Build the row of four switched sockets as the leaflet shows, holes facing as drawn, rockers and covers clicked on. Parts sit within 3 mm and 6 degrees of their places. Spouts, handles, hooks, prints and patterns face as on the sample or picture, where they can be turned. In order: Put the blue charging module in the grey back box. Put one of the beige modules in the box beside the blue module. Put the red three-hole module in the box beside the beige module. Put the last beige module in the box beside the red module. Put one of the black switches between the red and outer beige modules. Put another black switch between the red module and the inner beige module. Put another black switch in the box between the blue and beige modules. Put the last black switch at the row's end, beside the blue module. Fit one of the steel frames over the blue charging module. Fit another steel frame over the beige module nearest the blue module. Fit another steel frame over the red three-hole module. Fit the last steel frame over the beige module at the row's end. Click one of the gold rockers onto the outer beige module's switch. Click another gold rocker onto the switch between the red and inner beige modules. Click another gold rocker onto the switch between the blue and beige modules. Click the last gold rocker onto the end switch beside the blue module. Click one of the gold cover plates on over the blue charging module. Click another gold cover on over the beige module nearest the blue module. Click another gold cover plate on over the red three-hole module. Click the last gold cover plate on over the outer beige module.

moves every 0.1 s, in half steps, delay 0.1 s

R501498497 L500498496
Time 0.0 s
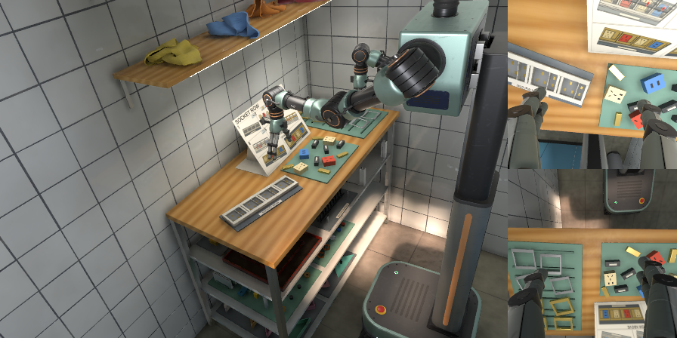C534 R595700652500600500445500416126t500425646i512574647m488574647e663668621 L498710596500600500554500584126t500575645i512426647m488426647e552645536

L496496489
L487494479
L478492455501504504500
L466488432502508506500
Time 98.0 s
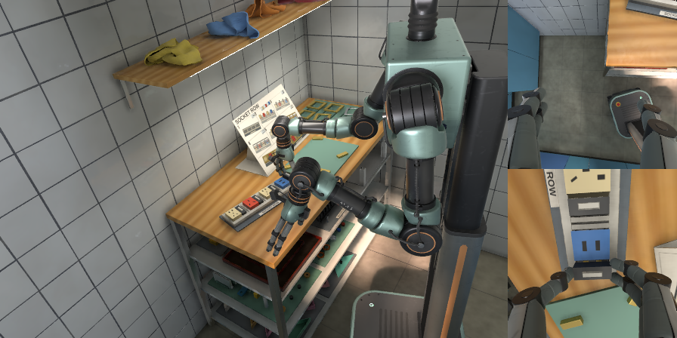C534 R502738583500600500437500577050t500466646i512533646m488533646e578673559 L497698453472596508559511580126t500575645i512426647m488426647e580678423

R502514499
R502508499
hold
hold
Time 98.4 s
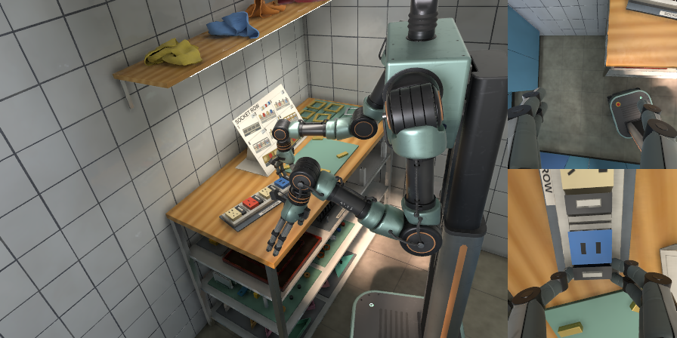C534 R502741583500600500437500577050t500466646i512533646m488533646e578673559 L497698453472596508559511580126t500575645i512426647m488426647e580678424

hold
Rt500504500i500497500m500497500
Rt500501500i500499500m500499500
Rt500499500i500502500m500502500
Rt500497500i500503500m500503500
Rt500496500i500504500m500504500
Rt500492500i500508500m500508500
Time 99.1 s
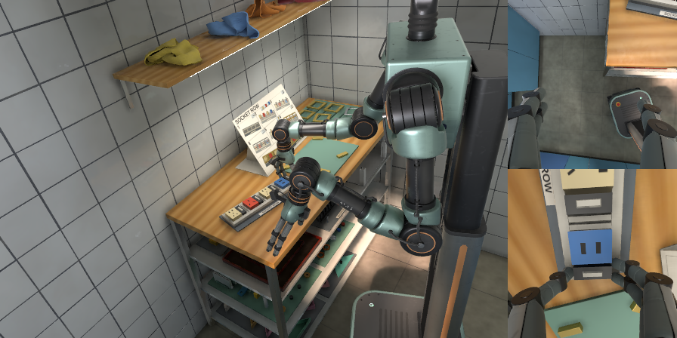C534 R502741583500600500437500577054t500464646i512535647m488535647e578673559 L497698453472596508559511580126t500575645i512426647m488426647e580678424

Rt500485500i500515500m500515500
Rt500484500i500516500m500516500
hold
hold
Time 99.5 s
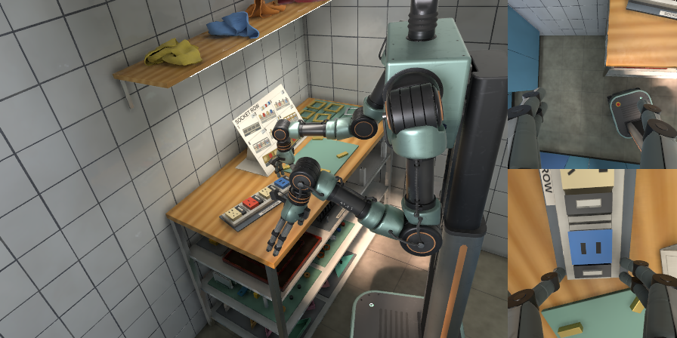C534 R502741583500600500437500577083t500449646i512550647m488550647e578673559 L497698453472596508559511580126t500575645i512426647m488426647e580678423

hold
hold
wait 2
R502494499
R502484499
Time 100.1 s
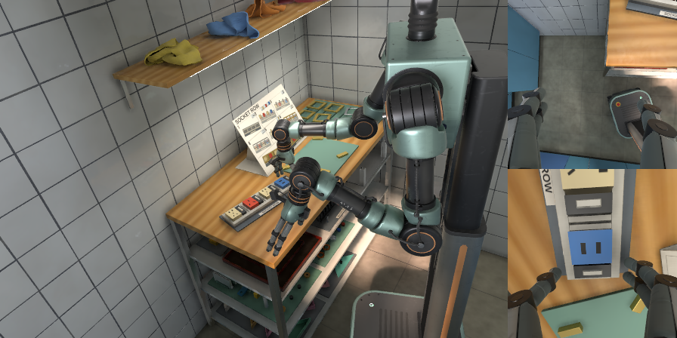C534 R502741583500600500437500577090t500446646i512553647m488553647e578673559 L497698453472596508559511580126t500575645i512426647m488426647e580678423

R502470499
R503456501
R503454501
R502462499
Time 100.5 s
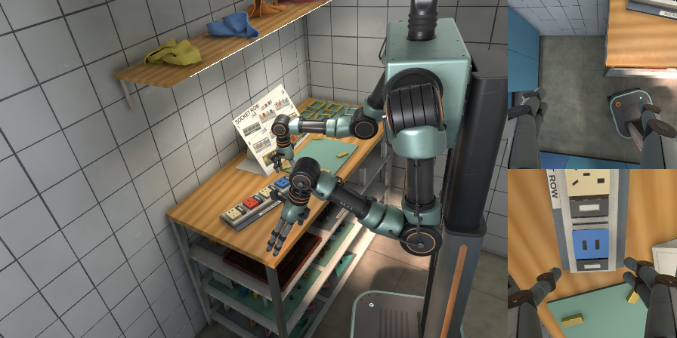C534 R502735583500600500437500577090t500446646i512553647m488553647e578673559 L497698453472596508559511580126t500575645i512426647m488426647e580678423

R502476499
hold
hold
hold
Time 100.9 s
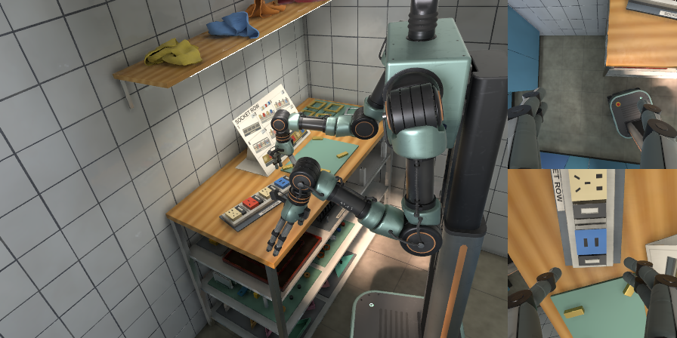C534 R502731583500600500437500577090t500446646i512553647m488553647e578673559 L497698453472596508559511580126t500575645i512426647m488426647e580678423

B499497500
B498490500
B496478500
B494466499
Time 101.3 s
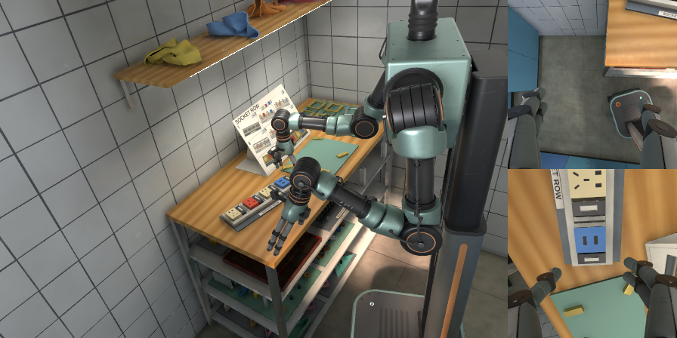C534 R503730584500600501437500577090t500446646i512553647m488553647e579673561 L498699454472596509560510580126t500575645i512426647m488426647e581678425

B492456499
B490447499
B489442499
B488437499
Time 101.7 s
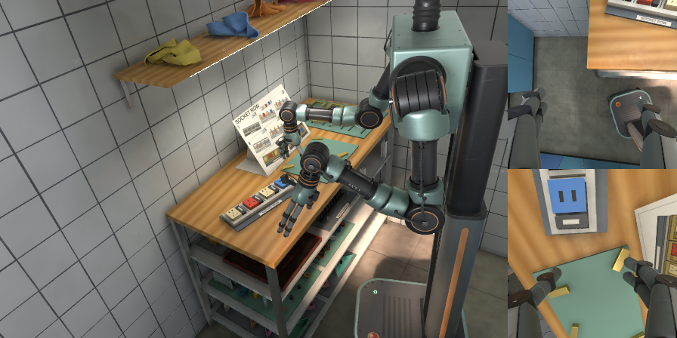C534 R513731603500600500437500577090t500446646i512553647m488553647e587673577 L507698473472596508560511580126t500575645i512426647m488426647e589678442

B487433499
B487433499
B487436499
B488439499
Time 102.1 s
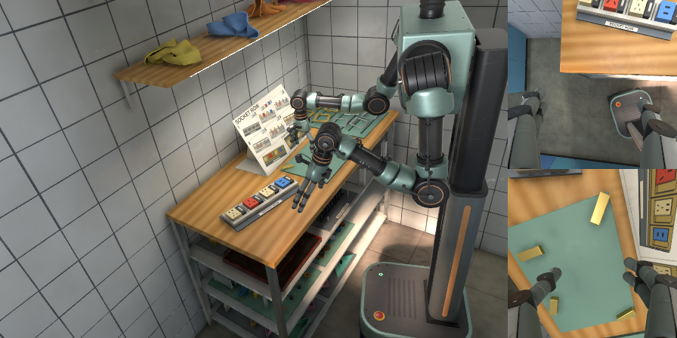C534 R526731629500600500437500578090t500446646i512553647m488553647e600673601 L520698498472596508560511579126t500575645i512426647m488426647e601678465

B489445499
B491453499
B493462499
B495474499
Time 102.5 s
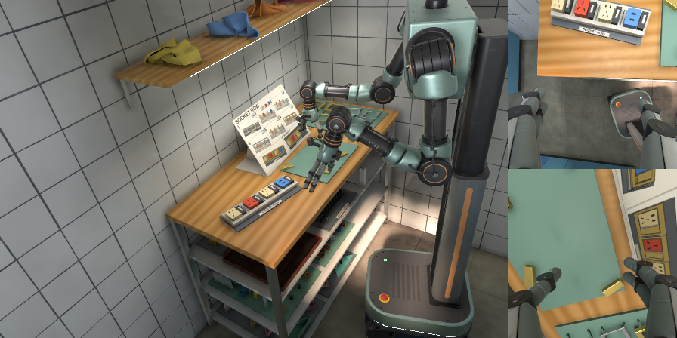C534 R537731650500600500437500578090t500446646i512553647m488553647e612673623 L531698520471595508560511579126t500575645i512426647m488426647e613678488

B497484500
hold
hold
hold
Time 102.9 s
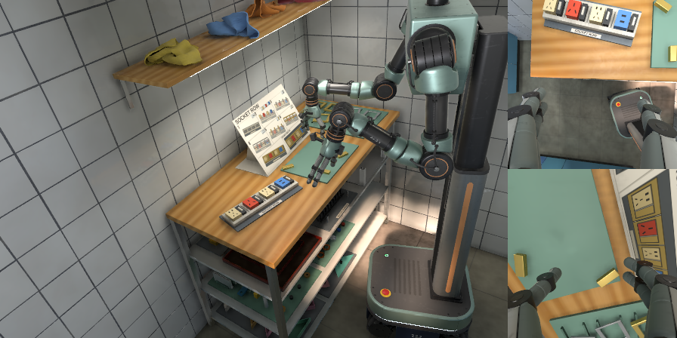C534 R540731655500600500437500578090t500446646i512553647m488553647e615673630 L533698525471595508560511579126t500575645i512426647m488426647e616678494

hold
hold
hold
hold
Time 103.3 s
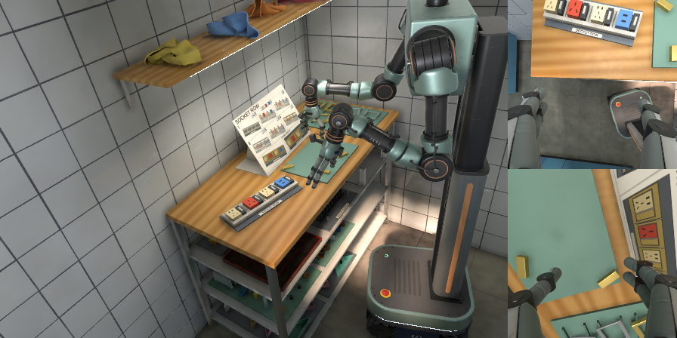C534 R539731654500600500437500578090t500446646i512553647m488553647e615673630 L533698524472596509560511579126t500575645i512426647m488426647e616678494

hold
hold
R511498511
R524498527
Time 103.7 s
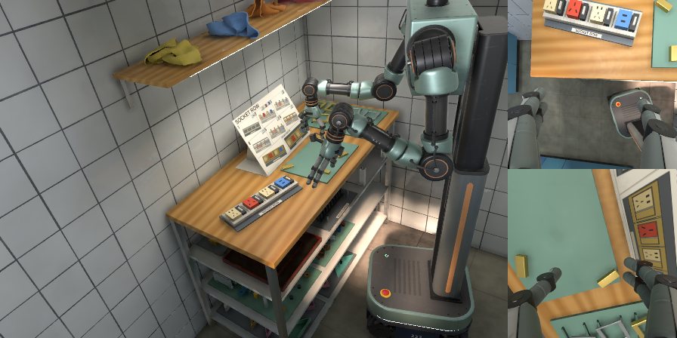C534 R540731654500600500437500578090t500446646i512553647m488553647e615673630 L533698524472596509560511579126t500575645i512426647m488426647e616678494

R543498549500496500500
R559498567500494500500
R568498578500492500500
R570498584500490500500
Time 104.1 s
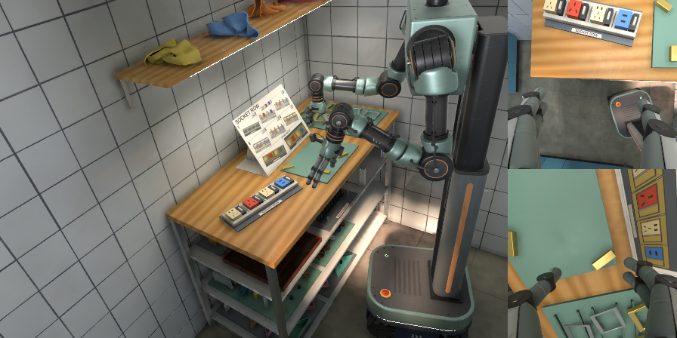C534 R549731666500600501435500576090t500446646i512553647m488553647e623674638 L533698524472596509560511579126t500575645i512426647m488426647e616678494

R571498586500488500500
R574500587500488500500
R573500585501488502500
R574498587501490502500
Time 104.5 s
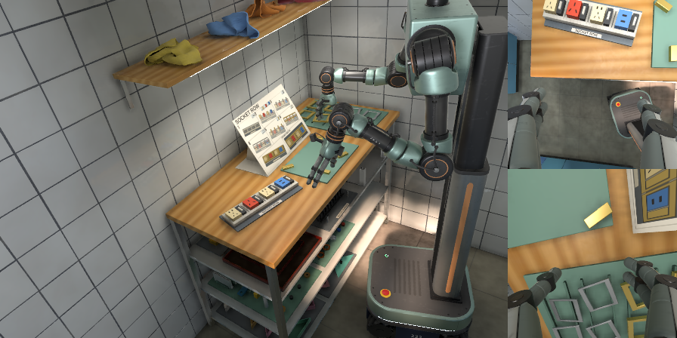C534 R564731684500600501429500570090t500446646i512553647m488553647e637670654 L533698524472596509560511579126t500575645i512426647m488426647e616678494

R573496585500490500500
R572498583500490500500
R570498584500488500500
R571498586500488500500
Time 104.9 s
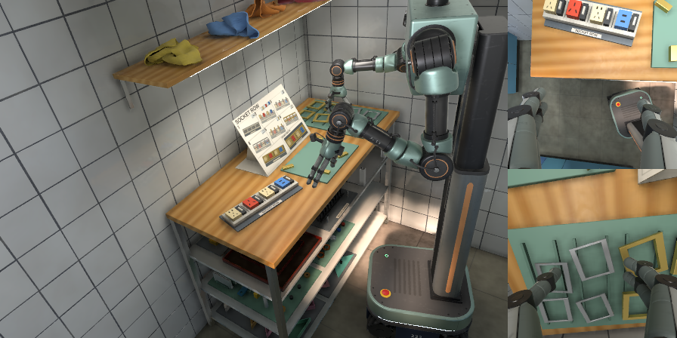C534 R580731703500600501423499564090t500446646i512553647m488553647e650661668 L533698524472596509560511579126t500575645i512426647m488426647e616678494

R572500583500490500500
R571506581501490502500
R563518572501492502500
R552530561502494499500
